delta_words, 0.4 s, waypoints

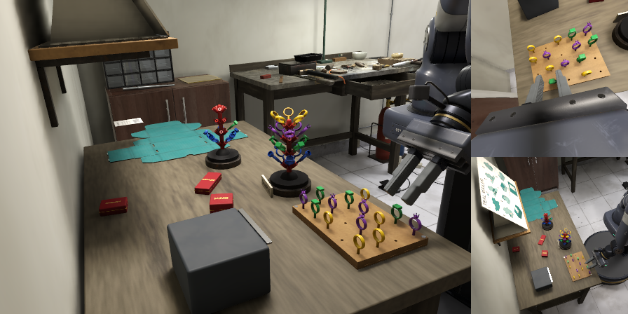R 253 278 520, -65 72 -26, -37 0 93, 27. Base. Camera 1151, -2 36 93, 100 6 0

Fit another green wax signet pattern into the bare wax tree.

R left 2 down 30 tipaway 0 B500500500
